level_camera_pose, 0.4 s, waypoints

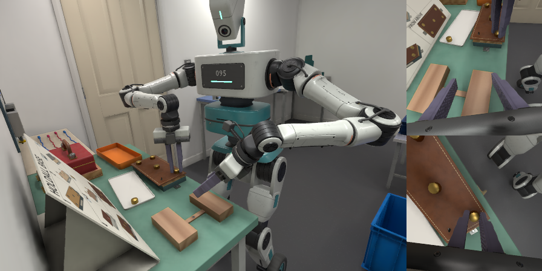R -134 412 767, 0 100 0, 100 0 -1, 22. L -20 379 588, -62 71 35, 49 0 87, 76. Base. Camera 1281, -2 34 94, 100 7 0
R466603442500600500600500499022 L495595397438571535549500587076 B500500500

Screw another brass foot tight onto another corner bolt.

R466604442500600500559500419013
